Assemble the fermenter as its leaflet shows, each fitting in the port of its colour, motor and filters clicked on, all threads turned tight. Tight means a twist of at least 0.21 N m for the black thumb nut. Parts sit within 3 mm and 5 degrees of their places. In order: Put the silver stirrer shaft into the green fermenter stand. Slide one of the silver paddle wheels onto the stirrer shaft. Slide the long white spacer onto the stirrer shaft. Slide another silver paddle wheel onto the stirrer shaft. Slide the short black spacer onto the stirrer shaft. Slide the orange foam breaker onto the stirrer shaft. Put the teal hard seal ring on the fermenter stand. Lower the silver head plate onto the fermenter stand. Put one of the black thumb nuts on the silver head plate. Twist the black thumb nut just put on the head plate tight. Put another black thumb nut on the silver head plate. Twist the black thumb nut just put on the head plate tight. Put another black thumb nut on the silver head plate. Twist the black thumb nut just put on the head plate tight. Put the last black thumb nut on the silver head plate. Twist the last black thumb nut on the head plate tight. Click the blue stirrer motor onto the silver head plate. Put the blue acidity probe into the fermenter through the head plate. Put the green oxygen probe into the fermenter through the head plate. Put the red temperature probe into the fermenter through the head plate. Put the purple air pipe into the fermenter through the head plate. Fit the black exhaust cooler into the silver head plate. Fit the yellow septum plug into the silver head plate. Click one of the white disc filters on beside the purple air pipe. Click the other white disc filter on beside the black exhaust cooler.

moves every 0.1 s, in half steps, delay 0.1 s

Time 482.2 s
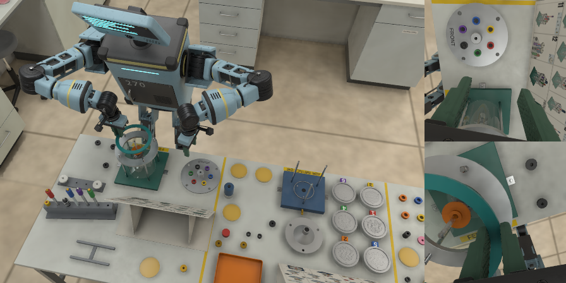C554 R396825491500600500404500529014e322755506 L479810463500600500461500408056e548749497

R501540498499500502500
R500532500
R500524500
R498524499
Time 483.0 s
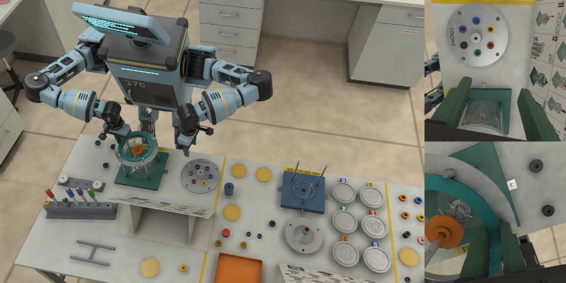C554 R396838491499600500404499529014e324762504 L479810463500600500461500408056e548749497

hold
hold
R500504500500500500512
hold
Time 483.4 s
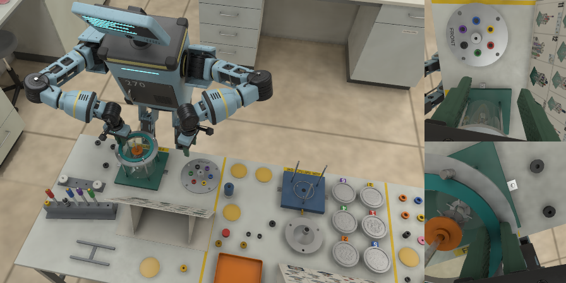C554 R395839491499600500404499529017e324762504 L479810463500600500461500408056e548749497

hold
hold
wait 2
R500478500e497482505 L493500501500510500496
R496452500501500498500e487468514 L485502504500520500500
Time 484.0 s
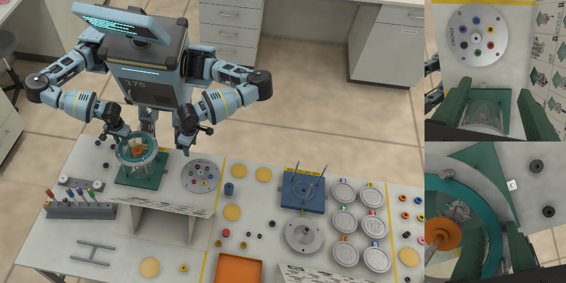C554 R395838491498600500404499529026e324761504 L479810463500600500460500408054e548749497

R469438496499498497500e463464531 L477502507500528500500
R437444497501496498500e437476548 L473504509500532500500
R416452495501496498500e427482561 L472502509500536500500
R407462496500496500500e425488569 L470504508500538500500
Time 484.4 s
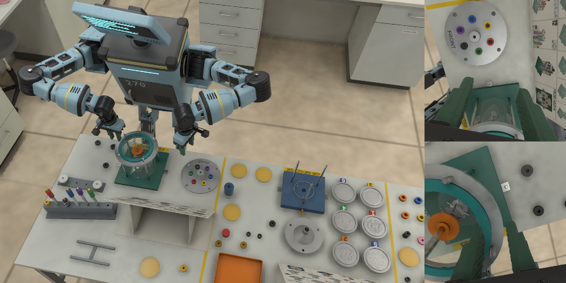C554 R386826491500600500404500527026e312754514 L474811464500600500441500419052e544748494

R404466497500496500500e430494573 L472506509500536500500
R405464495500494500500 L472502507500536500500
R404468497 L472504509500536500500
R405468495499496502500 L472504509500536500500
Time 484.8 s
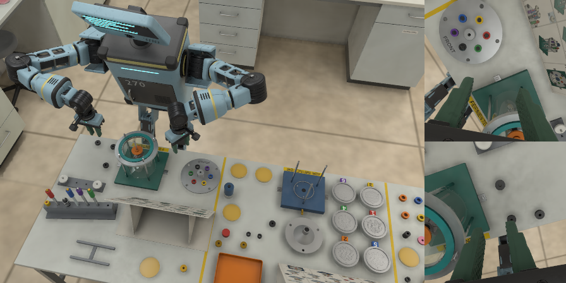C554 R368819490501600500403501524026e301754526 L468811466500600500423500436052e541747491

R405468495499494502500 L472504509500538500500
R414470495 L472504507500536500500
R431476496502498501500 L472504507500536500500
R453484497502498501500e488498530 L472504507500536500500e478492485
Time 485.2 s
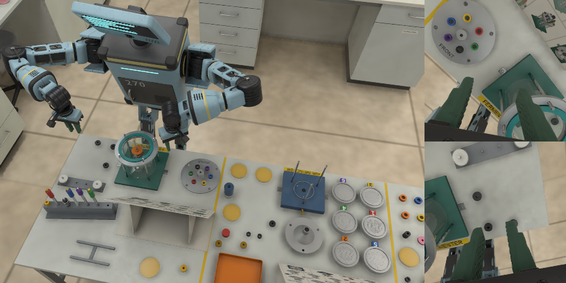C554 R348812489500600499402501521026e291756541 L462812468500600500408500460052e536747487

R477492498 L472504507500536500500
R494498499 L472502509500536500500
L472504509500536500500
L472504509500536500500
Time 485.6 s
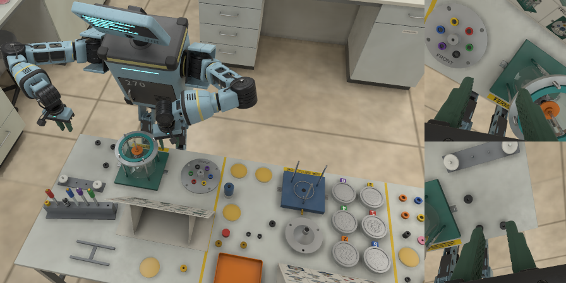C554 R342810489500600500402500520026e289756545 L455813470500600500401500490052e529746483

L470504508500536500500
L470504508500536500500
L472504507500536500500e475496488
L472504507500536500500e477496489
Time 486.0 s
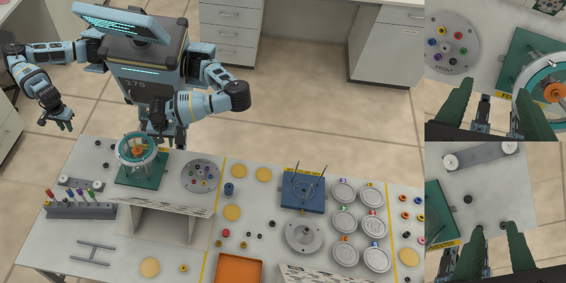C554 R342810489500600500402500520026e289756545 L448814472500600500402500518052e523746480

L472502509500536500500e475500488
L472502509500538500500e475502488
L474504508500536500500e477502489
L477504507500530500500e478504490
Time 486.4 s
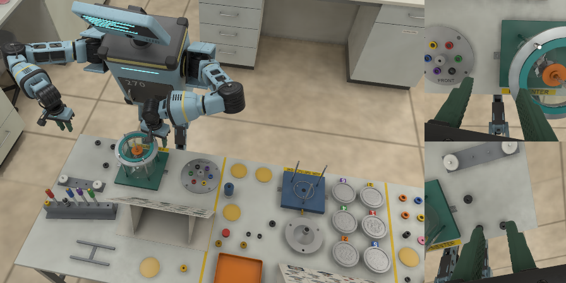C554 R342810489500600500402500520026e289756545 L442815473500600500410500545052e518746477

L480504506500524500500e482502491
L488500503500516500500
L495502502500508500500
hold
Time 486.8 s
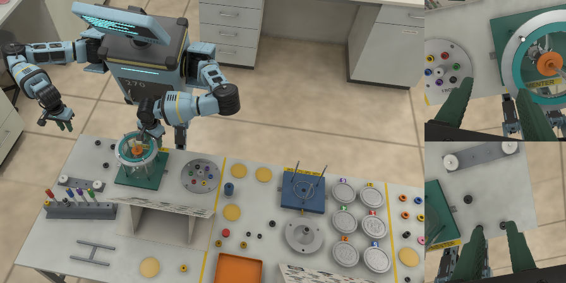C554 R342810489500600500402500520026e289756545 L439815474500600500418500558052e515747476

L500500500
hold
L503498499
L513492500
L526490501
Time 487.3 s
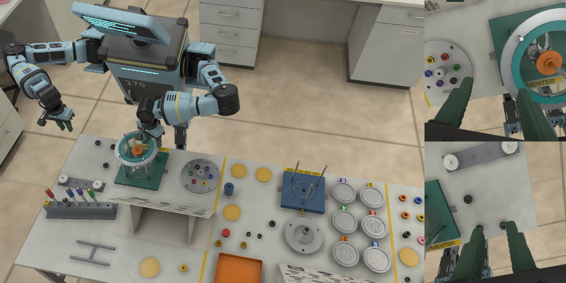C554 R342810489500600500402500520026e289756545 L439815474500600500419500559052e516746477

L546524502500498500500
L561564502500496500500
L568584501500496500500e559544515
L568584501500496500500e555540519
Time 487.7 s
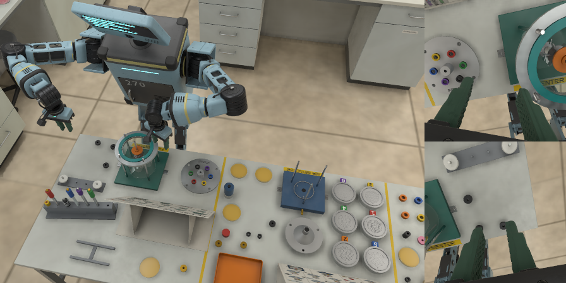C554 R342810489500600500402500520026e289756545 L450823475500600500418500557052e527753479

L567582503500496500500
L567582503500496500500
L568586501500496500500
L568586501500496500500
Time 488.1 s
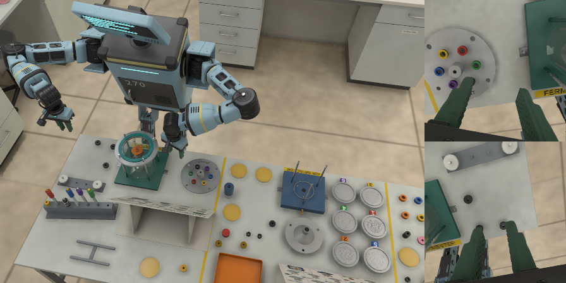C554 R342810489500600500402500520026e289756545 L465841475500600500416500555052e539764485

L568584501500496500500
L568582501498496499500e539534534
L565580502498496499500e538538536
L562576501500496500500e536546537
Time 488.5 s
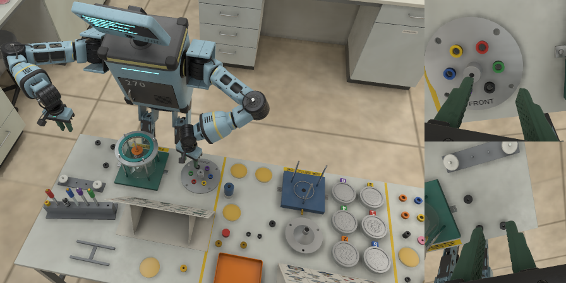C554 R342810489500600500402500520026e289756545 L479859475500600500415500552052e549773493

L550562502
L536540499
L518520500
hold
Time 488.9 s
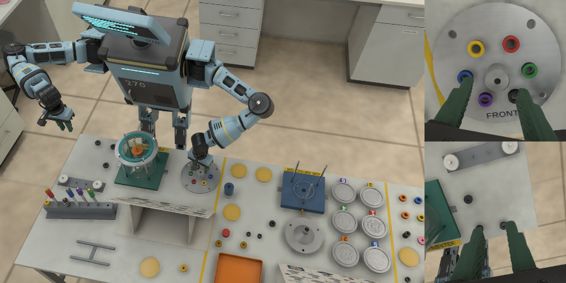C554 R342810489500600500402500520026e289756545 L489871476500600500414500551052e553778497

hold
hold
L492516503
L488534503
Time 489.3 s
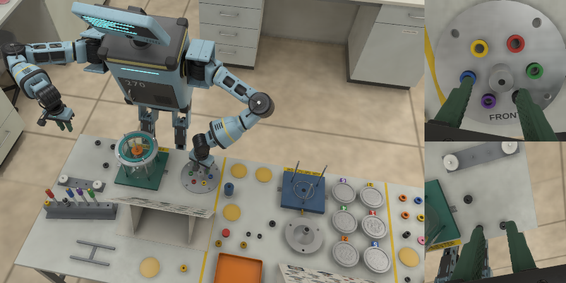C554 R342810489500600500402500520026e289756545 L489873476500600500414500551052e552778497

L490538502
L496534500
L500530500e496524500
L501526503e498524504
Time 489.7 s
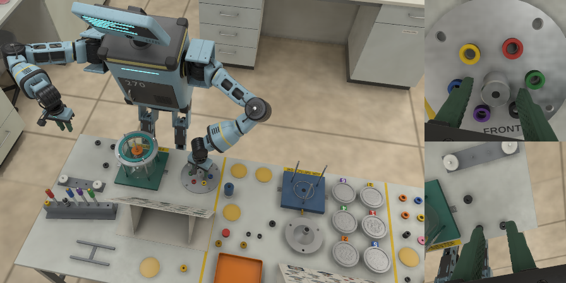C554 R342810489500600500402500520026e289756545 L487880476500600500414500551052e549781494

L502516501
hold
hold
L500500500500498500460
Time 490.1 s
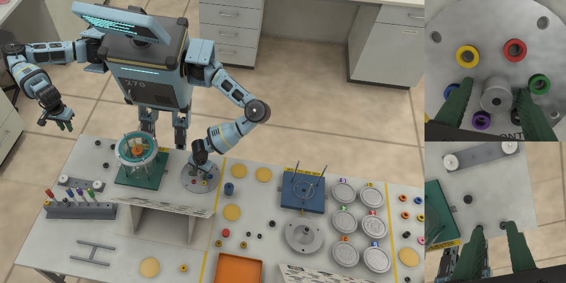C554 R342810489500600500402500520026e289756545 L487883476500600500414500551052e549784494

L500500500500498500460
L500500500500500500460
L500500500500500500462
hold
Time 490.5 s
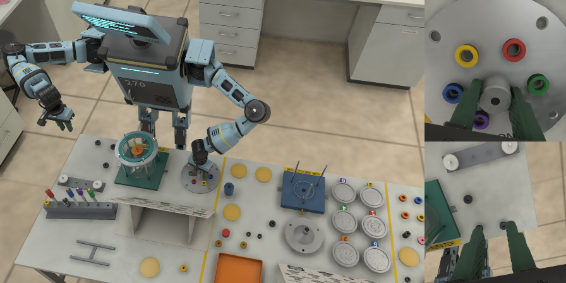C554 R342810489500600500402500520026e289756545 L487883476500600500414499550033e549784494

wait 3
L498474499
L493444501
L478412500
L465388503
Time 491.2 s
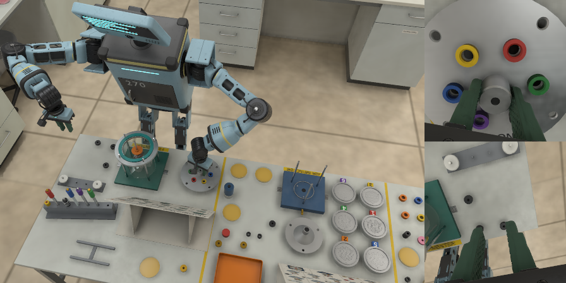C554 R342810489500600500402500520026e289756545 L486874477500600501413500550033e551781495

L458382504
L458390504
L460396505e485458484
L458394504e482454482
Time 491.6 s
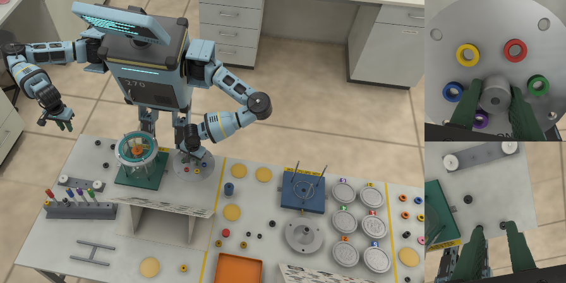C554 R342810489500600500402500520026e289756545 L478852478500600501413500550033e550773494

L458392504497502501500e475456482
L455392505e474454481
L447402508e465454472
L437412508e453454464
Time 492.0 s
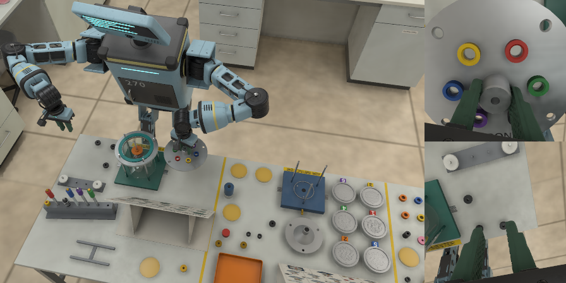C554 R342810489500600500402500520026e289756545 L468831479500600500414500550032e544764489

L422430511e431454454
L408446512e411458449
L401460513e404466450
L398466514e399470456
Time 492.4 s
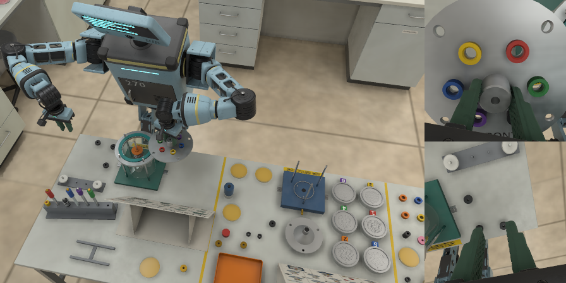C554 R342810489500600500402500520026e289756545 L453822481501600500414500551033e532758481

L398476514e398476463
L398480514499502502500e397480471
L402486515e398488478
L407488514e405490486
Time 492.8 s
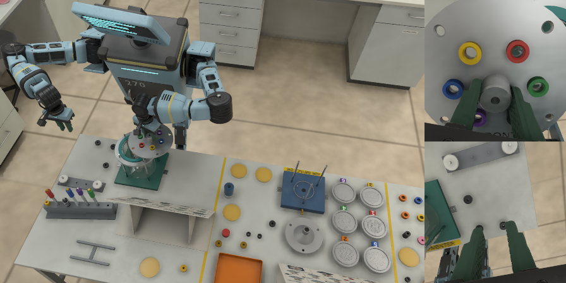C554 R342810489500600500402500520026e289756545 L428818485500600500414500551032e503753471

L428490512e424492493
L450488507e448494497
L477488502e478494500
L494488499e492494503
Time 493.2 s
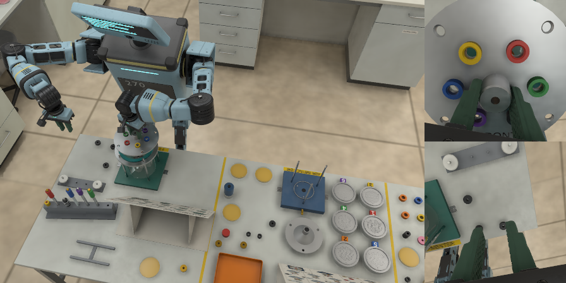C554 R342810489500600500402500520026e289756545 L416818487500600500414500551032e491752470

Le502498501
hold
L500492500
L499498502503494499500
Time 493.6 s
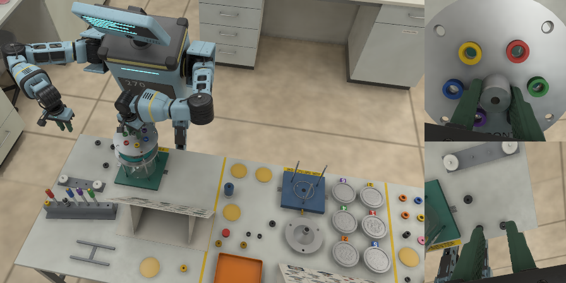C554 R342810489500600500402500520026e289756545 L416818486500600500414500551032e491752470

L501504503503488499500
L501508503503488499500e498502499
L500508500e498502499
L499510502e498506499
